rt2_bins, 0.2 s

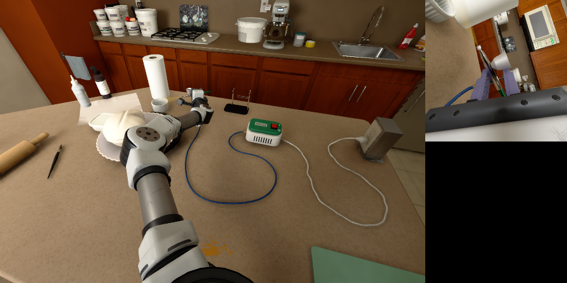R 1095 96 1042, 96 28 -9, 11 -8 99, 25. Base. Head 0 42. Camera 254 0 1478, 74 0 -67, 0 -100 0

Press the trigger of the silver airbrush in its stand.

0 135 157 121 123 133 155 207 128 128 128 128 128
